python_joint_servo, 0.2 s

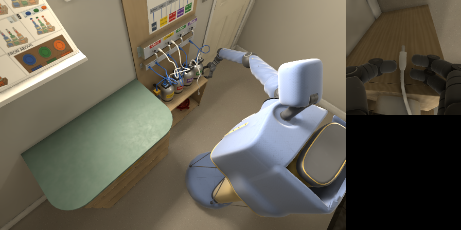R joints 61 43 -105 28 -42 48 -80, 836 -643 475, 17 49 -86, -98 20 -8, 25, tips 0 -24 158, 15 24 159, -15 23 159. Torso joints 641. Base. Camera 135 553 1950, 33 -35 -88, -67 -74 5
arm.servo_j([1.066, 0.749, -1.834, 0.493, -0.739, 0.838, -1.388])
arm.gripper.move(0.025)
arm.move_thumb(0.000, -0.024, 0.158)
arm.move_index(0.015, 0.024, 0.159)
arm.move_middle(-0.015, 0.023, 0.159)
torso.move(0.641)
base.move(0.000, 0.000, 0.000)

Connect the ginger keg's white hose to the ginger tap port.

arm.servo_j([1.047, 0.733, -1.814, 0.482, -0.714, 0.821, -1.378])
arm.gripper.move(0.028)
arm.move_thumb(0.000, -0.026, 0.159)
arm.move_index(0.015, 0.024, 0.160)
arm.move_middle(-0.015, 0.024, 0.160)
